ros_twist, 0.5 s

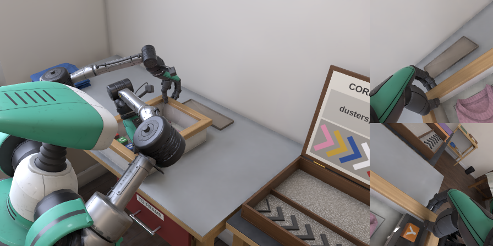R 422 97 98, -4 9 -100, 23 -97 -9, 22, tips 15 30 124, 25 67 125, 7 67 125, -10 43 56, -22 42 51. L 661 360 98, -9 0 -100, -97 -25 8, 22, tips 15 -27 125, 24 -64 125, 7 -64 125, -10 -43 56, -22 -42 51. Base. Camera 17 -792 873, 44 70 -56, 86 -52 2

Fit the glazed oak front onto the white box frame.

right_twist: {linear: {x: -0.001, y: 0.001, z: -0.011}, angular: {x: 0.00, y: 0.00, z: 0.00}}
right_gripper: {position: 0.008}
right_thumb: {thumb_x: 0.000, thumb_y: 0.000, thumb_z: 0.000}
right_index: {index_x: 0.000, index_y: 0.000, index_z: 0.000}
right_middle: {middle_x: 0.000, middle_y: 0.000, middle_z: 0.000}
right_ring: {ring_x: 0.000, ring_y: 0.000, ring_z: 0.000}
right_little: {little_x: 0.000, little_y: 0.000, little_z: 0.000}
left_twist: {linear: {x: -0.003, y: 0.001, z: -0.011}, angular: {x: 0.00, y: 0.00, z: 0.00}}
left_gripper: {position: 0.008}
left_thumb: {thumb_x: 0.000, thumb_y: 0.000, thumb_z: 0.000}
left_index: {index_x: 0.000, index_y: 0.000, index_z: 0.000}
left_middle: {middle_x: 0.000, middle_y: 0.000, middle_z: 0.000}
left_ring: {ring_x: 0.000, ring_y: 0.000, ring_z: 0.000}
left_little: {little_x: 0.000, little_y: 0.000, little_z: 0.000}
cmd_vel: {linear: {x: 0.000, y: 0.000}, angular: {z: 0.000}}
